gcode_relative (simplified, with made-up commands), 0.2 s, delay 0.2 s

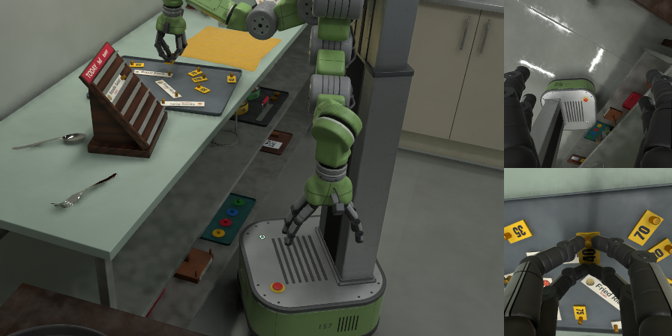R 431 -399 68, 6 -9 -99, -91 41 -9, 5, tips 18 -10 146, 18 11 146, -18 6 145, -18 -5 146. L 186 583 90, 0 0 -100, 100 -8 0, 126, tips 18 74 147, 18 -74 147, -18 -74 147, -18 74 147. Base. Camera 549 1551 927, -17 -81 -56, -98 18 4

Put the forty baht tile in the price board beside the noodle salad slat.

T1 G91 G1 X19.7 Y39.0 Z16.0 A-3.1 B-4.0 C0.8 S0.0
